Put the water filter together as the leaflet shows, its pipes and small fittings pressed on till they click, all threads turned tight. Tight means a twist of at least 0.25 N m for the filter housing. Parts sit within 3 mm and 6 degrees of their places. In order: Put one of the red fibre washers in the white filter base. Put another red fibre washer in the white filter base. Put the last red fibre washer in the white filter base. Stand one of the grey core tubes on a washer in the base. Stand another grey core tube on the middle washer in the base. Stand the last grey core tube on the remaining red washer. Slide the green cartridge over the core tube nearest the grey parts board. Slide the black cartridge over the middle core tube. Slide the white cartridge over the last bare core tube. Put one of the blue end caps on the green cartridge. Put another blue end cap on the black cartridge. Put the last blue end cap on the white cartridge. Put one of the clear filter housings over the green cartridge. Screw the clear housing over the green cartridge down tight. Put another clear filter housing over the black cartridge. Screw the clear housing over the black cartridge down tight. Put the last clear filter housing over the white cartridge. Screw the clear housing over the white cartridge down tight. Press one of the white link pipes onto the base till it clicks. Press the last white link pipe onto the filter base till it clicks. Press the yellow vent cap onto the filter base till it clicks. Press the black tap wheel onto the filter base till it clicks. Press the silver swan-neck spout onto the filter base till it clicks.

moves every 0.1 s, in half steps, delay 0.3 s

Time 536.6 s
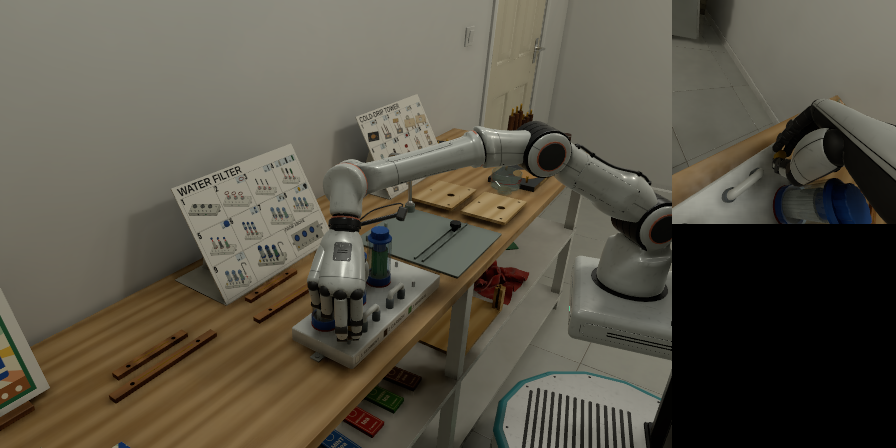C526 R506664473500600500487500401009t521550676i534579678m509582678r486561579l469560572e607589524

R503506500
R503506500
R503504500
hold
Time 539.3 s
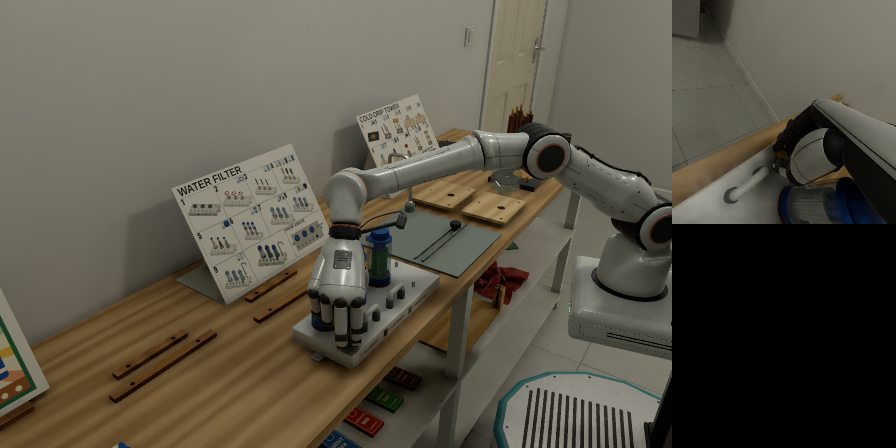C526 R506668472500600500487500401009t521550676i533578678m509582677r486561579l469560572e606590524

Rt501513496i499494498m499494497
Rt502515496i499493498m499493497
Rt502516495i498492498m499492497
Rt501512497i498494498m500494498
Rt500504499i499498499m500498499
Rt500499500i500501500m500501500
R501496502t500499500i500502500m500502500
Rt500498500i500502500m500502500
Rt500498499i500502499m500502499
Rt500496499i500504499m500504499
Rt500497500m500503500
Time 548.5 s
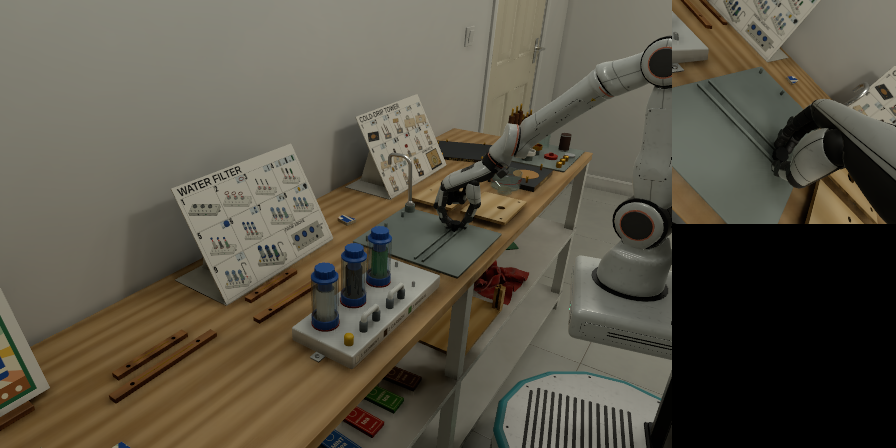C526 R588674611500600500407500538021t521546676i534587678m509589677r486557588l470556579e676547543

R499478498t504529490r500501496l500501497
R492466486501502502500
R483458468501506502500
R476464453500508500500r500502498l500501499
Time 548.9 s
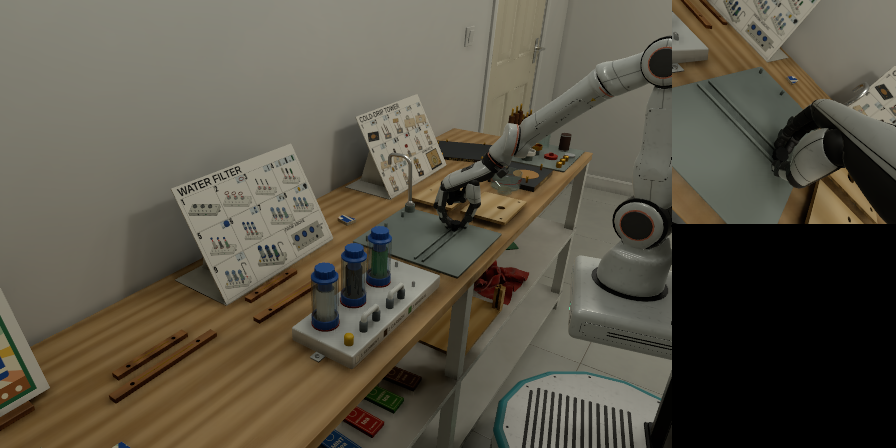C526 R588673611500600500407500538021t521546676i534587678m509589677r486557584l470557575e676547543

R473476445500510500500
R473486445500512500500
R473490445497512500500r499502499
R474492450497512500500
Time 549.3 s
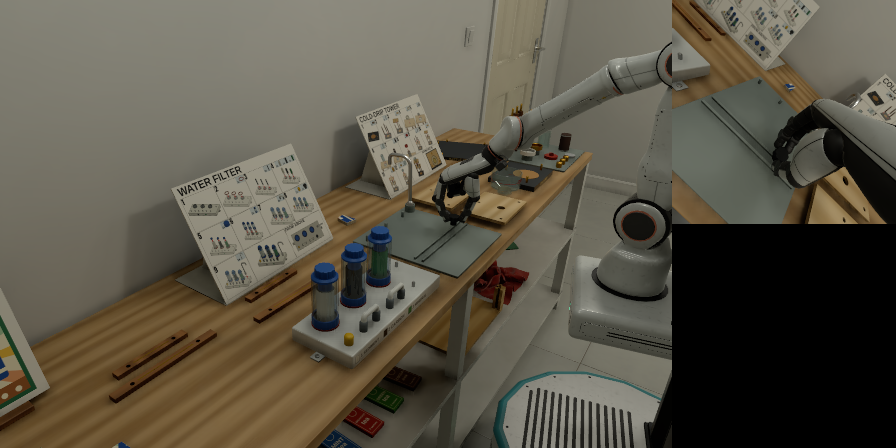C526 R584665603500600500409500542021t521546676i534587678m509589677r486559580l469559573e683547536

R475492451498512501500
R475490451498512501500
R475490448498512501500
R473490445498514501500
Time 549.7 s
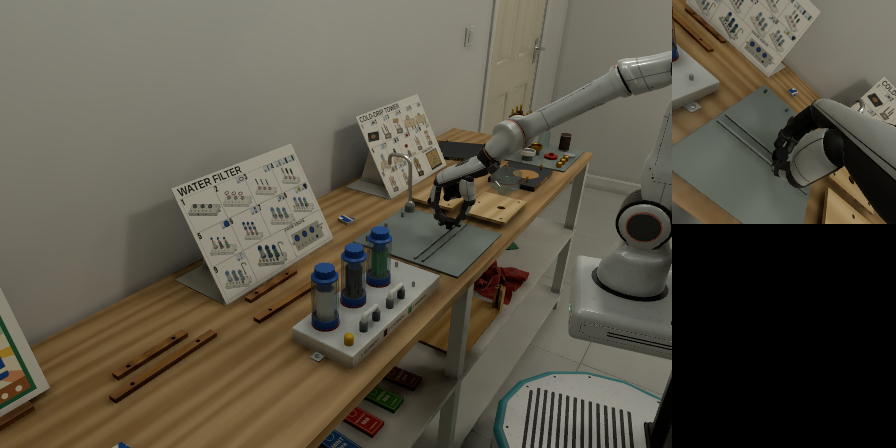C526 R580663593500600500413500550021t521546676i534587678m509589677r486561579l469559572e685547534

R469490440497518500500
R466490433499522498500
R458488416500526500500
R447484399500530500500
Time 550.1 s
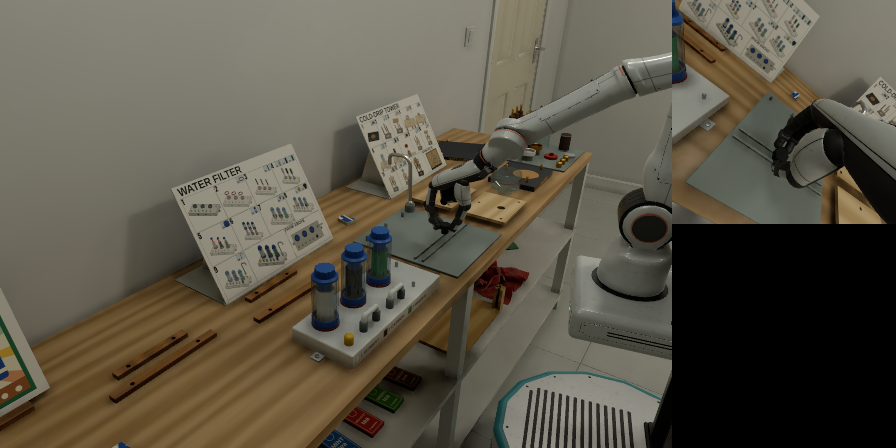C526 R573661580500600500420500560021t521546676i534587678m509589677r486561579l469559572e687547535

R442482388499534498500
R443484390497534500500
R445486393497530500500
R448488396496526498500
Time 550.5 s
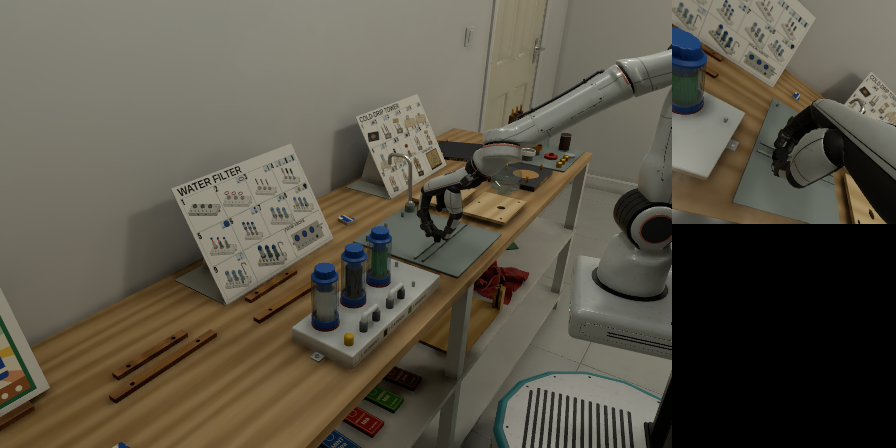C526 R564658561500600501434499575021t521546676i534587678m509589677r486561579l469559572e679547537

R452490406496522498500
R460494419496518498500
R468508436497512500500
R477524454497506500500
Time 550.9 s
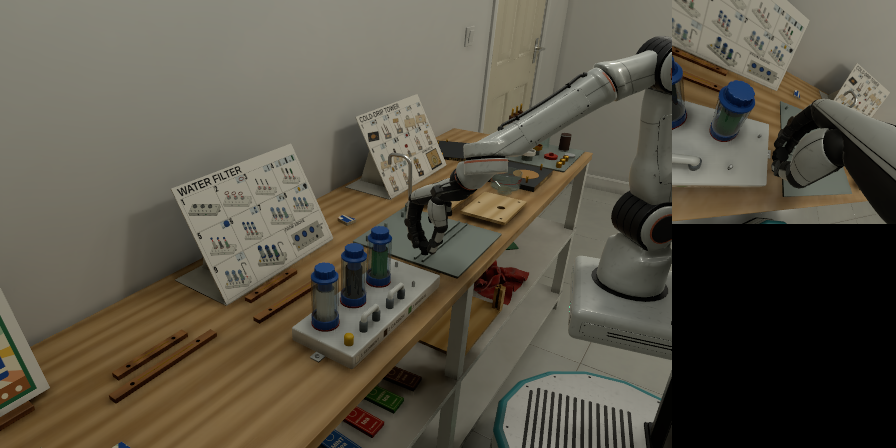C526 R553655541499600501451499587021t521546676i534587678m509589677r486561579l469559572e666548534

R490532477
R499530496497500500500
R501518502
hold
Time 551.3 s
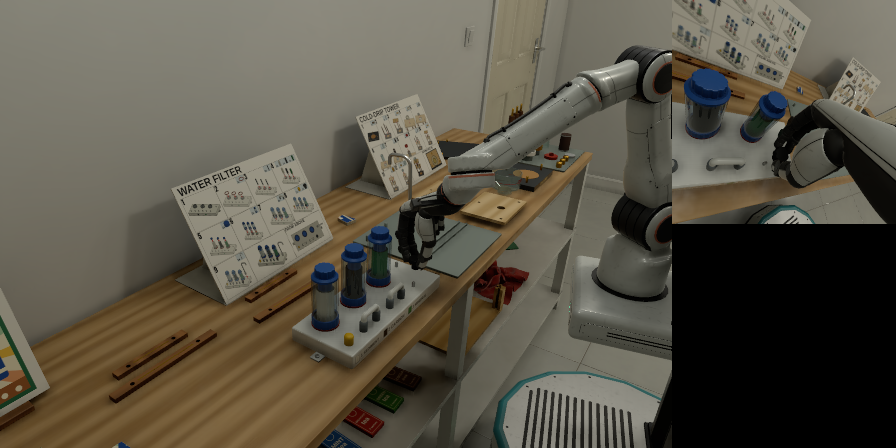C526 R546656526499600501461499592021t521546676i534587678m509589677r486561579l469559572e653551528

hold
hold
hold
hold
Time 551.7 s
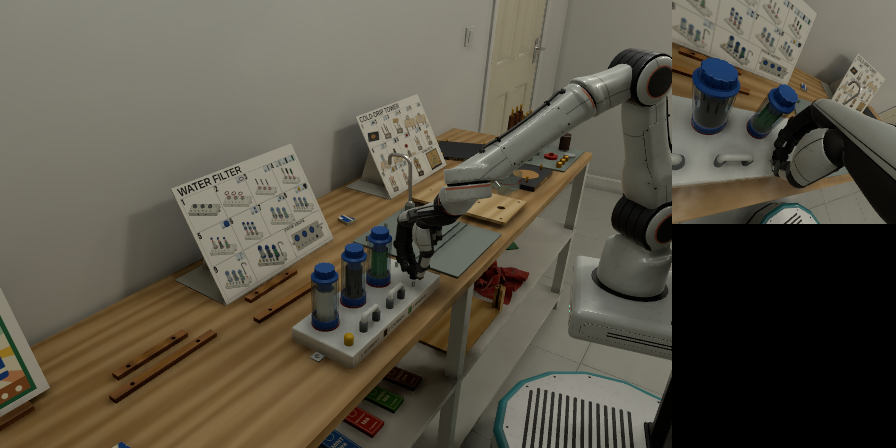C526 R545660525500600500461500592021t521546676i534587678m509589677r486561579l469559572e651552527

hold
R504498502
R505498504
R502498503500502500500t505529490i497485495m499487494
R501498502
hold
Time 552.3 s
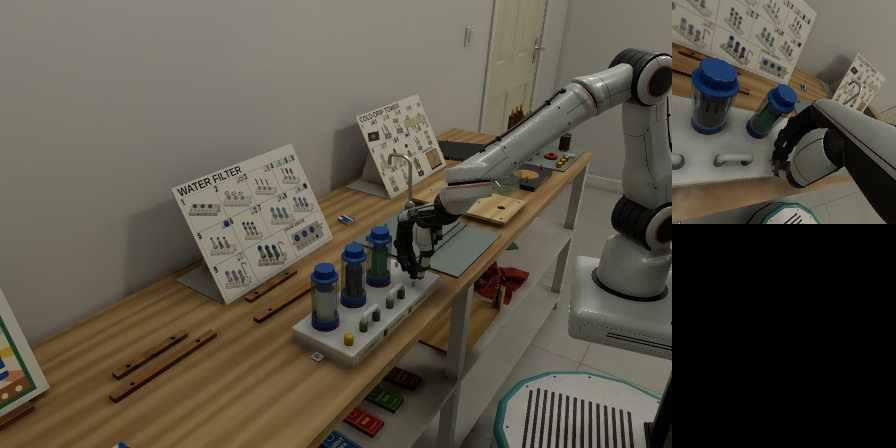C526 R546660525500600500461500592021t521546676i534587678m509589677r486561579l469559572e652552527

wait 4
R503500500
R503504500
R502508503
R502508503
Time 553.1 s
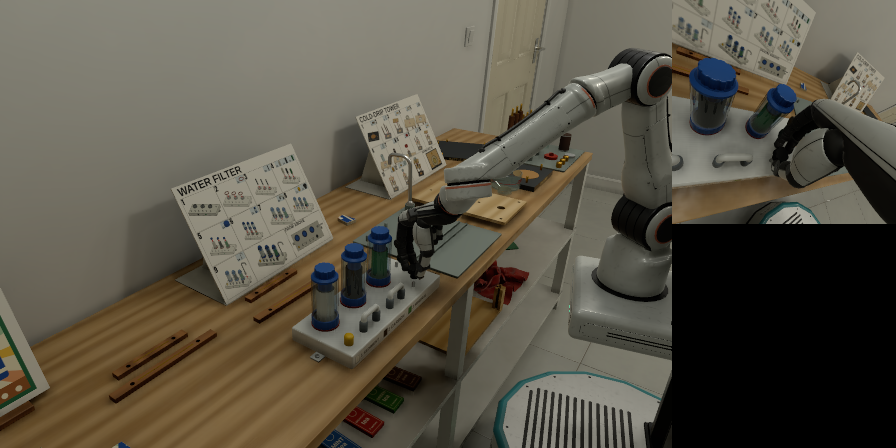C526 R546660525500600500461500592021t521546676i534587678m509588677r486561579l469559572e651552527

R502508503
R503508500
R503508500
R501508502
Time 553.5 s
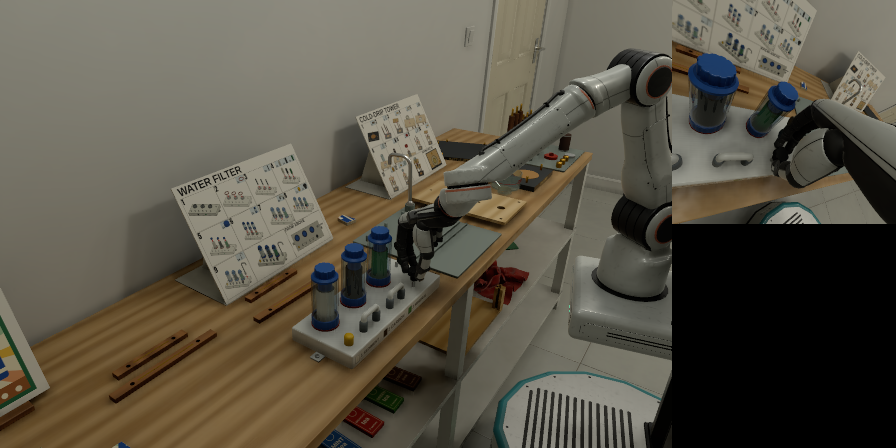C526 R546662525500600500461500592021t521546676i534587678m509588677r486561579l469559572e651553527

R501508502
R501508502
R503508500
R504508502
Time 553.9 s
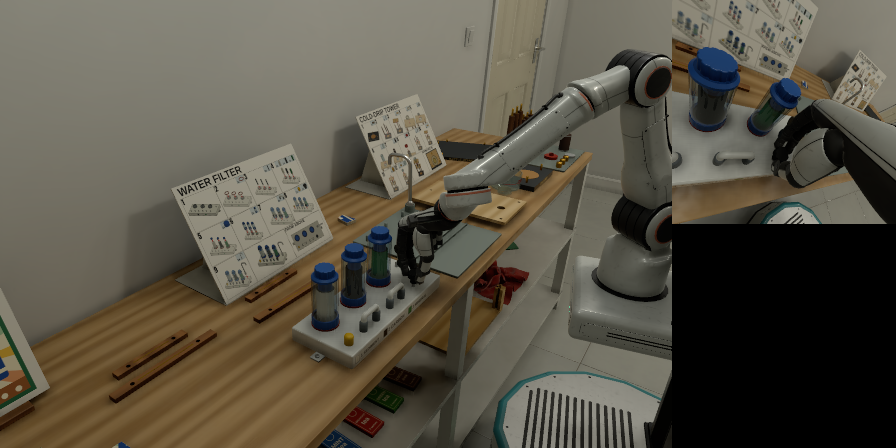C526 R546664525500600500461500592021t521546676i534587678m509588677r486561579l469559572e650553527

R502506503
hold
R503498500
hold
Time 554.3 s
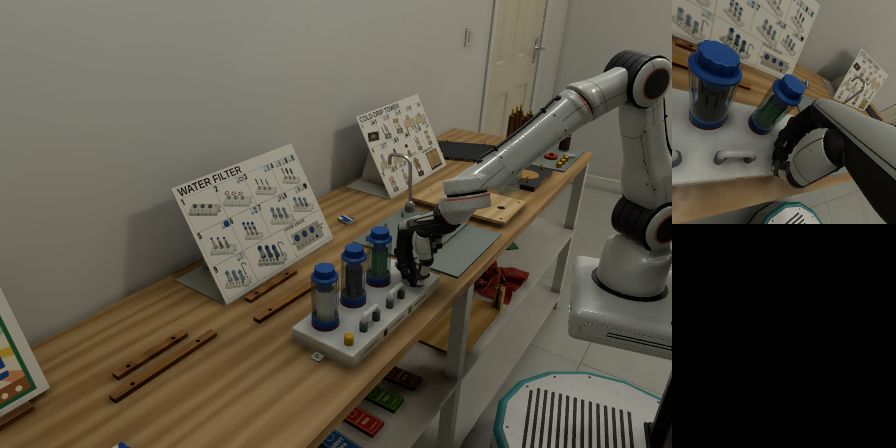C526 R546666525500600500461500592021t521546676i534587678m509588677r486561579l469559572e649553526

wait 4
R502504503t503528490m500488495
R502510503
R502514503
R504518502
R504522502
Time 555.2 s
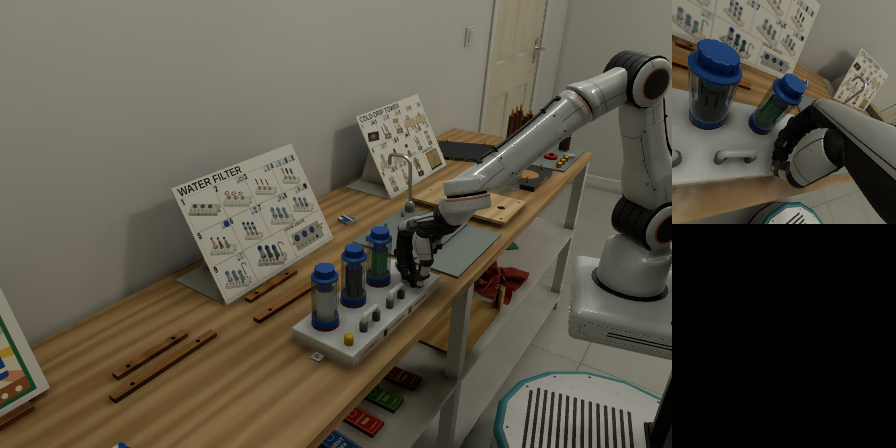C526 R546667525500600500461500592021t521546676i534587678m509588677r486561579l469559572e649553526

R504524502
R504524502t503530490i498486496
hold
R504518502
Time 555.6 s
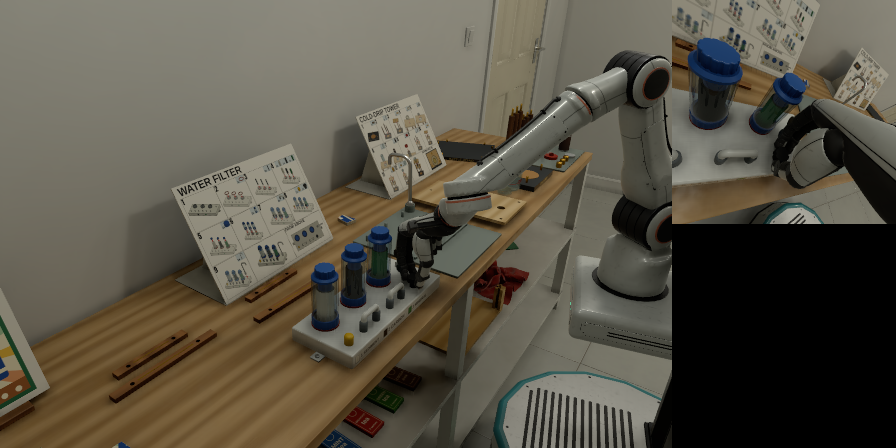C526 R546667525499600500461500592021t521546676i534587678m509588677r486561579l469559572e649553526

R502512503
R502508503
R502504503
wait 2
R502500503
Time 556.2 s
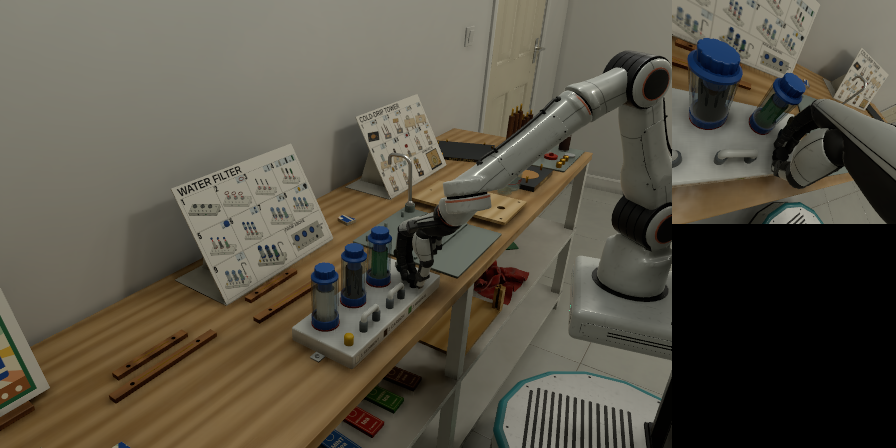C526 R546667525500600500461500592021t521546676i534587678m509588677r486561579l469559572e649553526

R502496503
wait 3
Rt501515496i498493498m499494498
Rt500501500i500499500m500499500
Rt500499500i500501500m500501500
Rt500499500i500502500m500502500
Rt500499500i500502500m500502500
R503498500t500499500i500503500m500503500
Rt500494499i500507500m500506500r500498505l501498503
Rt500494499m500504500l501496505
Rt500496500i499504500r500497510l501497507
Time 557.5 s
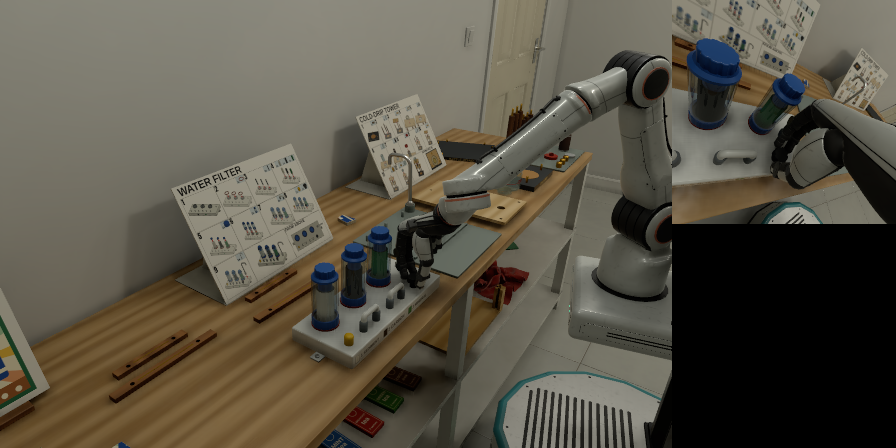C526 R546666525500600500461500592027t522542677i535590679m509591678r486561579l469559572e649553526

Rl500499504
Rr500500505l501500503
Rr500500503l501500502
Ri500499500r500500503l501500502
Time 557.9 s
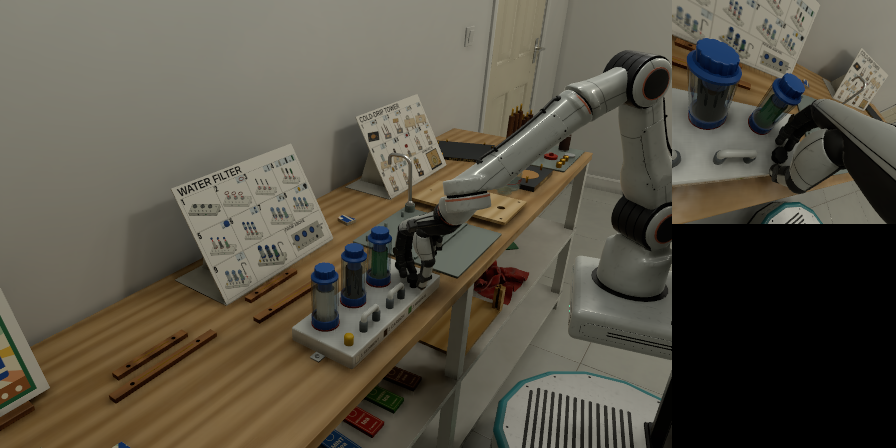C526 R546666525500600500461500592038t521537676i534596678m509595678r486558587l469556579e649553526

Rl500500503
Rr500500502
R501488502l500500503
R501468502
R501464502l501500501
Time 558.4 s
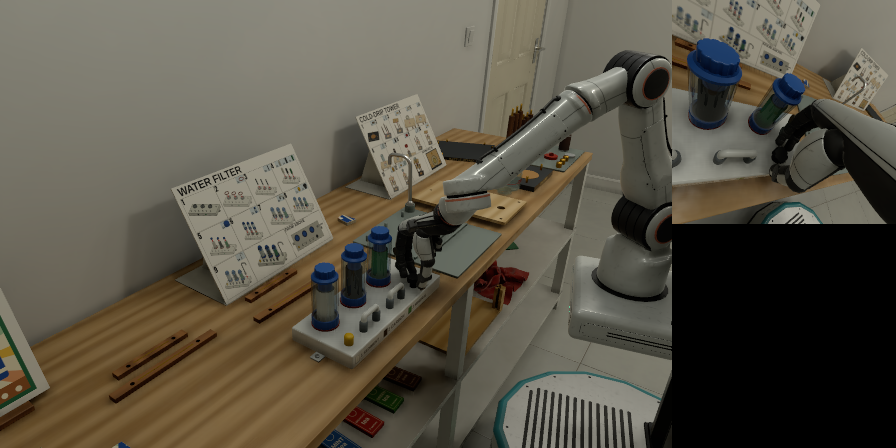C526 R546666525500600500461500592037t521537677i534595678m509595678r486558593l469555583e649553526

R503480500
hold
hold
hold
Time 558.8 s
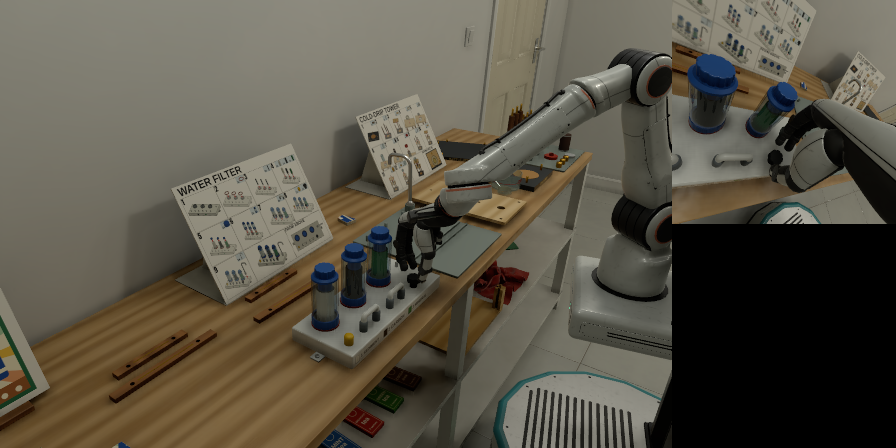C526 R546661525500600500461500592037t521537677i534595678m509595678r486558594l470555585e651552527

R501478512502496499500t500506500i500494500m500496501
R504456528503492500500
R506450556504480499500m500495500
R509458584507468499500t500506499i499496499m500496499r500500499l500500499
R511462605510458500500t500501500i500500499m500499500r500499500l501500500
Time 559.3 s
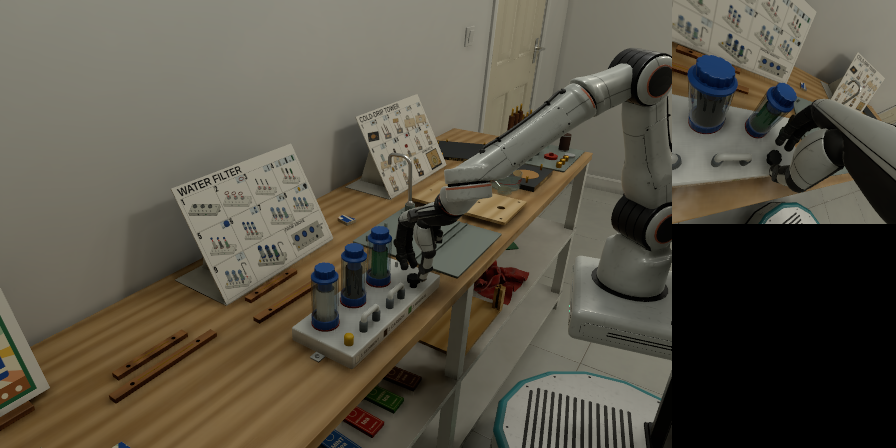C526 R546660526500600500460500592035t521538677i534594679m509595678r486558594l470555585e652552527

R514464613513452500500i500501500l501500500
R514466610514450499500r500500501l500500501
R512468604514448499500
R512470594514452502500
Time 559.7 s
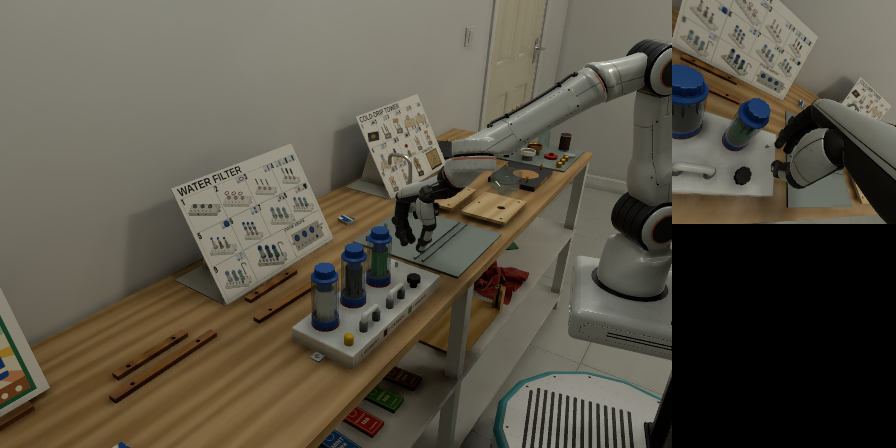C526 R547650543500600505441496580023t522545676i533588678m509589678r486557593l470555584e664548534

R510474585514456502500
R511478573511460501500
R508482562510466500500
R507482555508472501500
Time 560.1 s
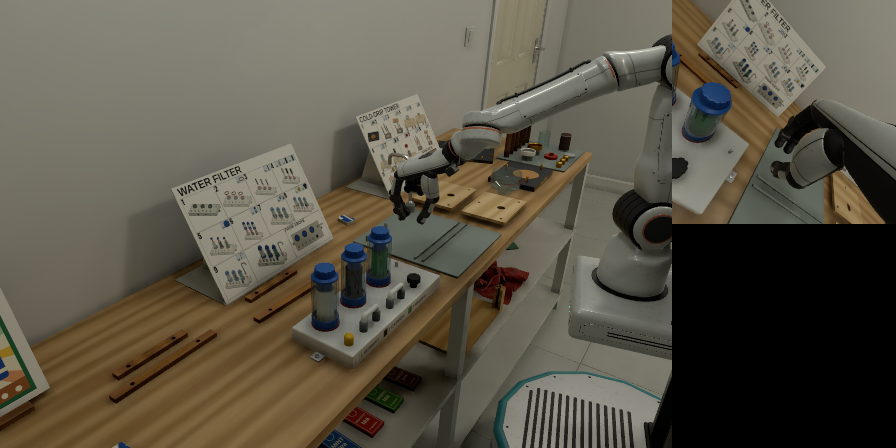C526 R549644566498599514415491552025t521543677i534590678m509590678r486557594l470555585e677547537

R507484548507476502500
R507486545507478499500
R507488545507478499500
R506488544507478499500
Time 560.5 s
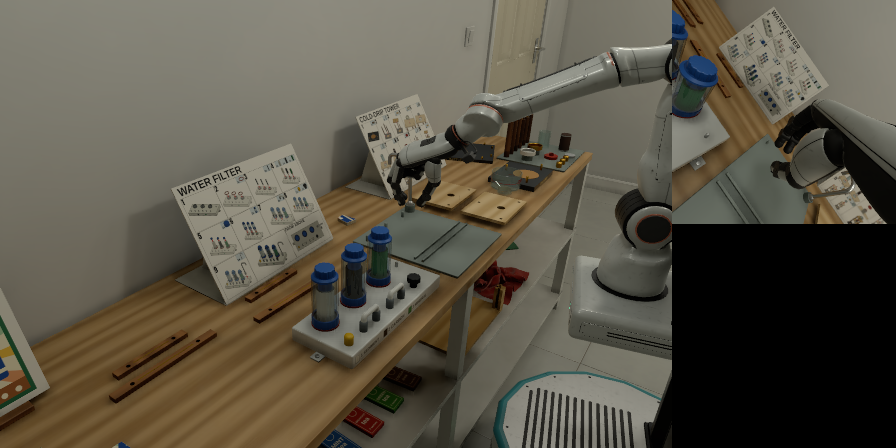C526 R550640580494598520404489526026t521543677i534590678m509590678r486557594l470555585e681547537

R509488544507476499500
R509488544507474499500
R507486548507474499500
R508486552506472498500
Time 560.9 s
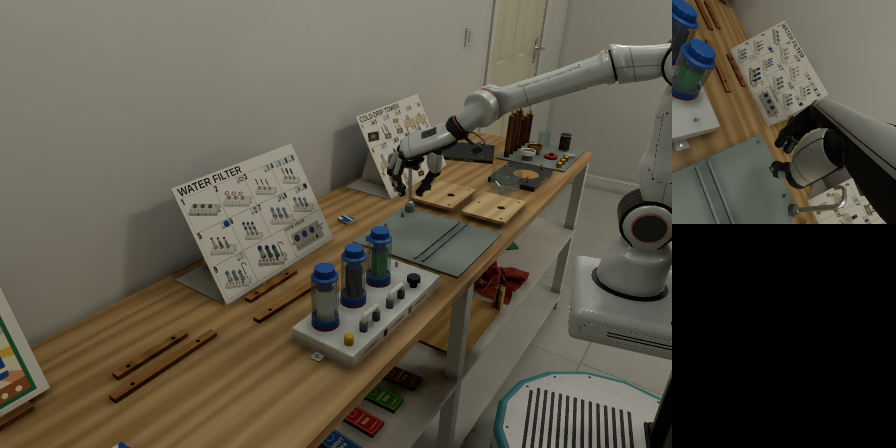C526 R551637589490597524401488508026t521543677i534590678m509590678r486557594l470555585e680547537

R508484559506468498500
R510480568509464498500
R510478581512458499500
R513476596512452499500
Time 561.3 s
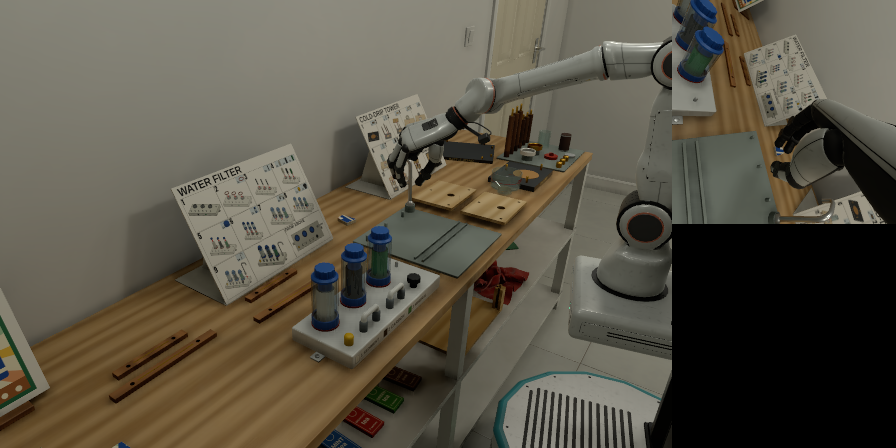C526 R551634599486595526401489487026t521543677i534590678m509590678r486557594l470555585e677547540

R514472610513448497500
R514472616513448497500
R514474610512454496500
R515476605509460495500
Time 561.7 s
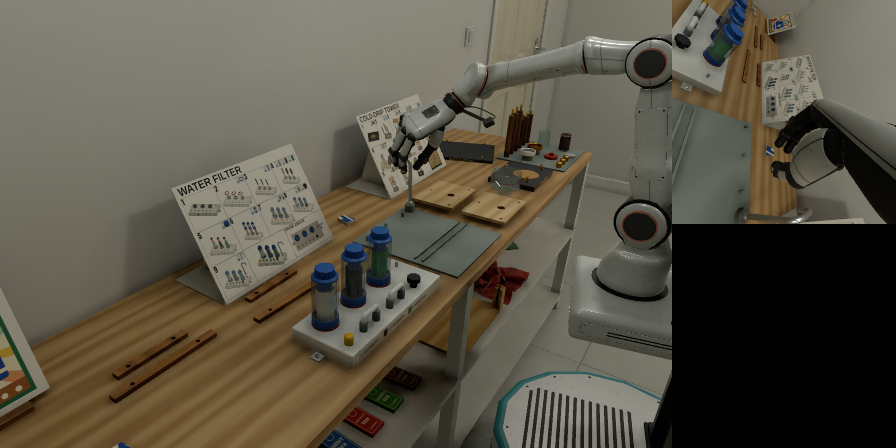C526 R553629617477593528411491456026t521543677i534590678m509590678r486557594l470555585e668548549

R510490585508470497500
R509510567506480498500
R505526542505490496500
R503532518503498498500
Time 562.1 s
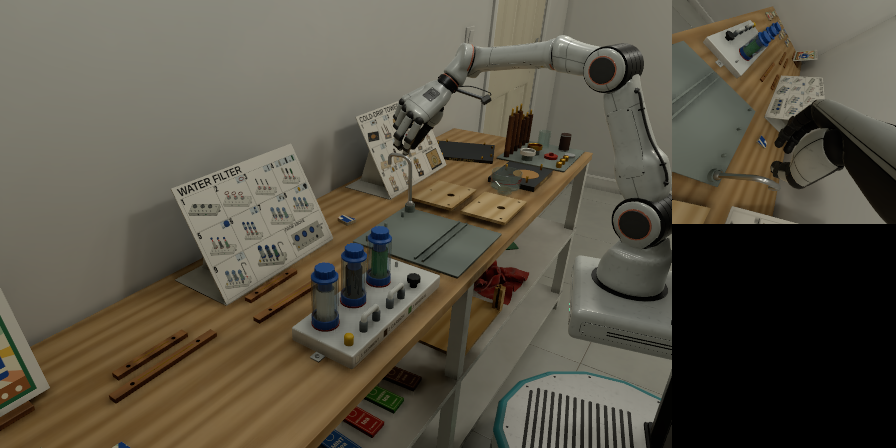C526 R555622643467591526434498425026t521543677i534590678m509590678r486557594l470555585e655559574

R501524502
hold
hold
hold
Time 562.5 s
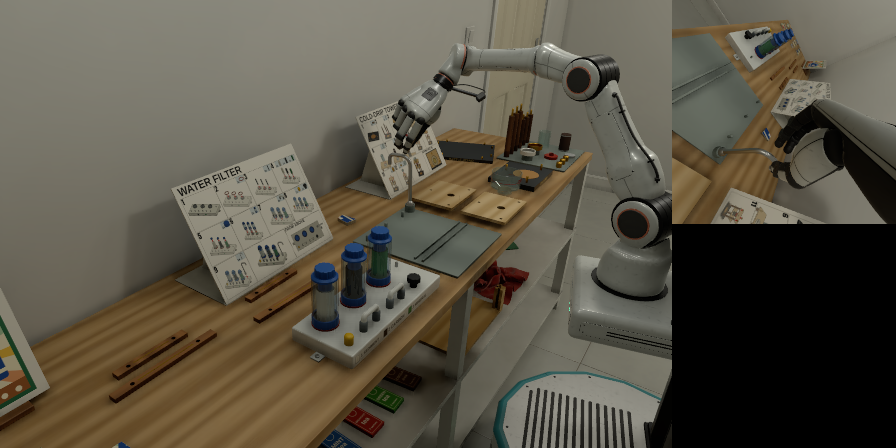C526 R555627651466591525440500420026t521543677i534590678m509590678r486557594l470555585e652563580

hold
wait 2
R502498496
hold
hold
